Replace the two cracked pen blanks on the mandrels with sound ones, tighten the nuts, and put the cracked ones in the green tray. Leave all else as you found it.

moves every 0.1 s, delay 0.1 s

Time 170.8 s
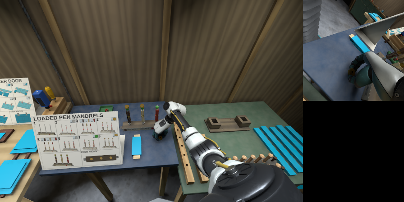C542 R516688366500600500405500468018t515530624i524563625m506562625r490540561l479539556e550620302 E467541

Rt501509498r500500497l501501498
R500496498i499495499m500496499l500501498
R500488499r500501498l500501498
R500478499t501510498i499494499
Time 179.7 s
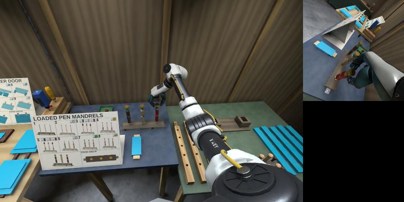C542 R511640392500600500402500482028t516525624i523568626m506568626r490540566l478539560e540598322 E467541

R500497497500490500500
hold
hold
hold
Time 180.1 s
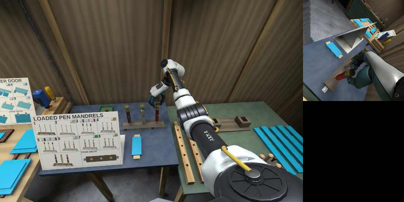C542 R511640392500600500405500468028t516525624i523568626m506568626r490540566l479539560e538595324 E467541

Rt499505500i500495500m500494500
hold
Rt500505500i500494500m500494500
Rt500499500i500494500m500494499
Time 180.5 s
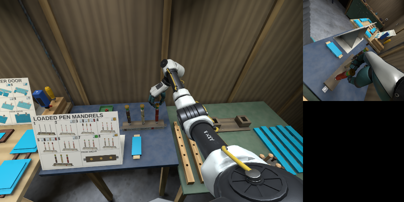C542 R511640392500600500405500468020t515528625i524564626m506563626r490540566l479539560e537595324 E467541

Rt500501500i500498500m500498499
Rt500507498i500498499m500497498r500500499l500500499
Rt501514496i499496498m500495497r500500497l501500498
Rt501517495i499494497m500493497l501501497
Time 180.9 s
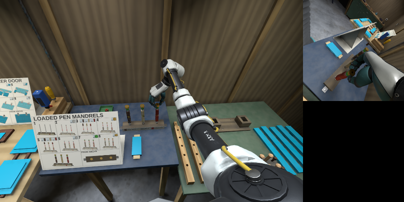C542 R511640392500600500405500468018t515529624i524562626m506562626r490540565l478539559e538595324 E467541

R500498498500508500500t501515496r500500497
R500498498500521500500i499493498m500492497r500500497l501500497
R500498497500533500500r500500497l500500498
R500498497500540500500r500500497l500500498
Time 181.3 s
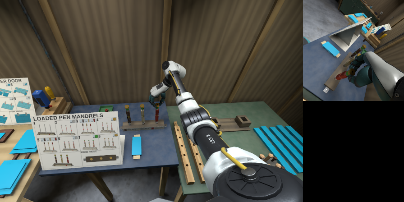C542 R511640392500600500400500492016t514531624i524561625m506562625r490540561l479539555e545602319 E467541

R500498498500547500500r500500497l500500498
R500498498500552500500
R500498498501554500500t504514496r500501498l500501498
R500498498501555500500
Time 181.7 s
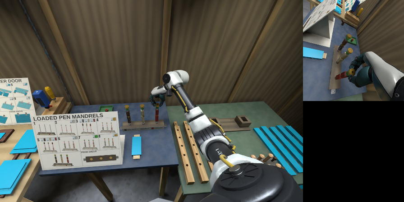C542 R511640392500600500417501555016t514531624i524561625m506562626r490540558l479540553e555613308 E467541

R499498498501556500500
R499498498500557500500r499501499l500501499
R499498498500557500500
R500498498500558499500
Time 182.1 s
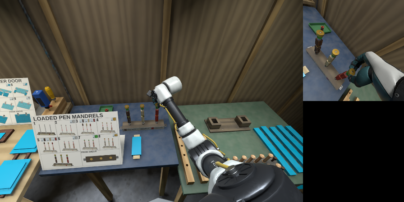C542 R511640392499600500469500595016t515531624i524562625m506562626r490541557l478541552e549621301 E467541

R500498498500557499500t503513496i498492497r500501499
R500498498500558499500
R499498498499557499500
R499498498499557499500
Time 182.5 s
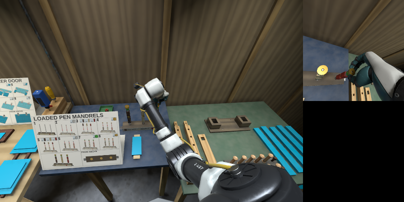C542 R511640392499600500553501585016t516531624i524562625m506562625r490542556l478541551e524622301 E467541

R499498498499557499500
R499498498499556498500
R499498498499553499500
R500497498500548499500
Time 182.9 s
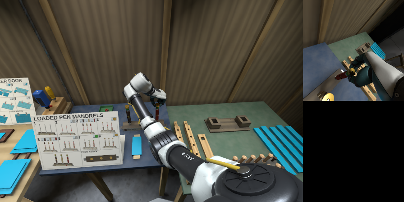C542 R511640392500600500594500533016t516531624i524562625m506561625r490542556l478541551e513613307 E467541

R500497498500530499500
hold
R500497498500502500500
hold
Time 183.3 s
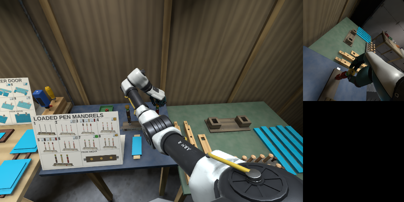C542 R511640392501600500600499498016t516530624i524561625m506561625r490542556l478541551e507601315 E467541

hold
R500498498500494500500t500507498i499496499m500497499
R500498498500486500500t499500500i500499500m500501500
R500498498500471500500t500498500i500502500m500502500
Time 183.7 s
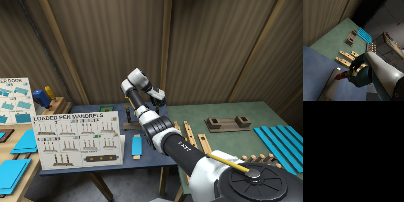C542 R511640392500600500600500503017t516530624i524562625m506561625r490542556l478541551e507602314 E467541

R499498498500458500500t500496500i500504500m500504500
R500498498500448500500t500496500i500504500m500504500
R500498498500446500500i500503500
R501499499501445500500t500499500i500502500m500503500r500498502l500499502
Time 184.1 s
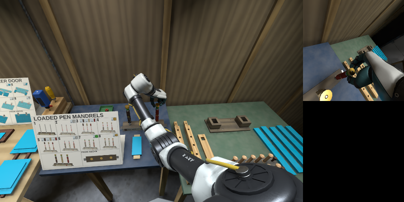C542 R511640392500600500582500557025t516526624i524566625m506566626r490542556l478541551e514614306 E467541

R500499499501446500500t499500500r500498506l501498505
R500498499500445500500l500499504
R499498499500446500500
R499498499500445500500i499501500r500500502l500500502
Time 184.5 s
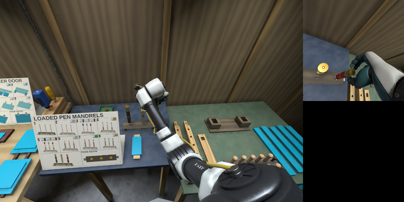C542 R511640392501600500521500598028t515525624i524568625m506568625r490540562l478540555e529624300 E467541

R500498498500445501500r500500502
R500498498500444501500r500500502
R500498498500445501500r500500502l501500502
R500498499499445501500r500500502
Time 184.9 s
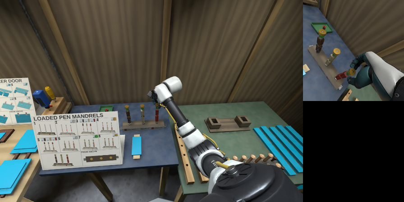C542 R511640392501600500440500580028t515525624i523568625m506568625r490540564l478539558e553618303 E467541

R500497500499446501500r500500502
R500498500499446501500l500500501
R500498500500447501500
R499497499500450501500
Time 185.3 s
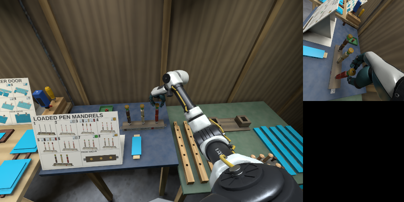C542 R511640392501600500404501528028t515525624i523568625m506568625r490540566l479539559e554611311 E467541

R499497498500457500500
R499497498500463500500
R500497497500476500500
hold
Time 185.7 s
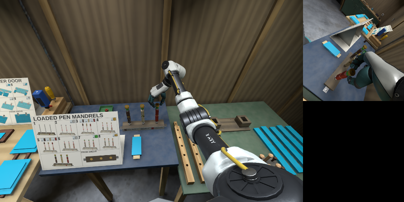C542 R511640392500600500404500472028t515525624i523568625m506568625r490540566l478539559e540598322 E467541

R501498497500498499500
R500498498
R499498498500500500500
hold
